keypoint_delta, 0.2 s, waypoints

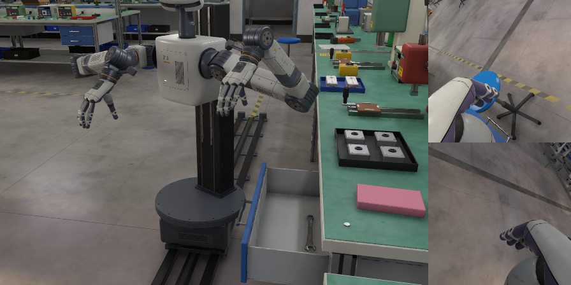R -396 461 1366, 0 100 0, -67 0 -74, 96, tips 15 -12 123, 21 106 124, 4 106 125, -13 107 122, -28 104 102. L 52 376 1233, 0 100 0, 67 0 74, 96, tips 15 12 123, 21 -106 124, 4 -106 125, -13 -107 122, -28 -104 102. Base. Camera 682, -1 37 93, 100 1 0

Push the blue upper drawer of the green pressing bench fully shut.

R501500498500500502500501502 L501501499500500500500499500 B490494481
